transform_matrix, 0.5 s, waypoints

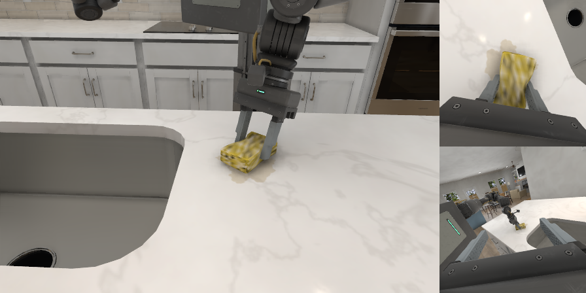R 468 -99 1248, -9 99 -7, 99 8 -9, 110. L 401 412 936, 32 2 -95, 10 -100 1, 52. Camera 772 721 1216, -59 -64 -50, -74 67 1
right matrix: 0.082 0.993 -0.091 0.468 0.077 0.084 0.993 -0.099 0.994 -0.088 -0.069 1.248; gripper: 0.110
left matrix: 0.941 0.097 0.324 0.401 0.096 -0.995 0.020 0.412 0.325 0.012 -0.946 0.936; gripper: 0.052

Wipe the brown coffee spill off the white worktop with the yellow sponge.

right matrix: 0.082 0.993 -0.090 0.468 0.077 0.084 0.993 -0.099 0.994 -0.088 -0.070 1.248
left matrix: 0.941 0.096 0.325 0.392 0.095 -0.995 0.020 0.511 0.325 0.012 -0.946 0.936; gripper: 0.050
